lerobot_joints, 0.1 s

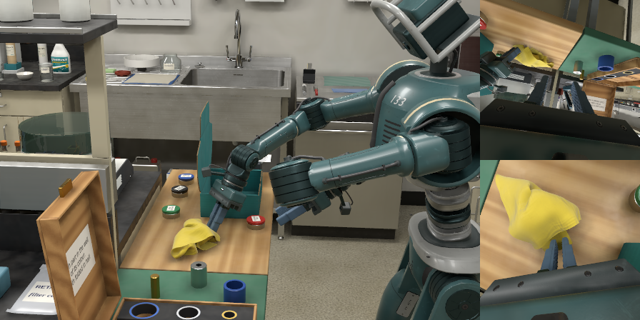R joints 65 36 -87 87 59 -51 25, 563 -118 25, 40 26 -88, 55 -83 0, 10. L joints 79 16 -112 134 20 -113 121, 371 50 142, 81 6 -58, -7 100 0, 45. Torso joints 472. Base. Camera 351 1433 760, 8 -94 -33, -100 -9 1
{"right_j1.pos": 65.5, "right_j2.pos": 35.8, "right_j3.pos": -87.2, "right_j4.pos": 87.2, "right_j5.pos": 58.5, "right_j6.pos": -51.0, "right_j7.pos": 25.0, "right_grip.pos": 9, "left_j1.pos": 78.8, "left_j2.pos": 15.6, "left_j3.pos": -111.7, "left_j4.pos": 134.2, "left_j5.pos": 19.9, "left_j6.pos": -112.8, "left_j7.pos": 121.3, "left_grip.pos": 41, "t1.pos": 471.7, "forward.pos": 0.0, "left.pos": 0.0, "turn_left.pos": 0.0}

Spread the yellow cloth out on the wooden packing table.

{"right_j1.pos": 66.0, "right_j2.pos": 35.3, "right_j3.pos": -86.9, "right_j4.pos": 86.0, "right_j5.pos": 59.6, "right_j6.pos": -51.2, "right_j7.pos": 23.8, "right_grip.pos": 36, "left_j1.pos": 78.8, "left_j2.pos": 15.6, "left_j3.pos": -111.7, "left_j4.pos": 134.1, "left_j5.pos": 19.9, "left_j6.pos": -112.8, "left_j7.pos": 121.3, "left_grip.pos": 41, "t1.pos": 471.7, "forward.pos": 0.0, "left.pos": 0.0, "turn_left.pos": 0.0}
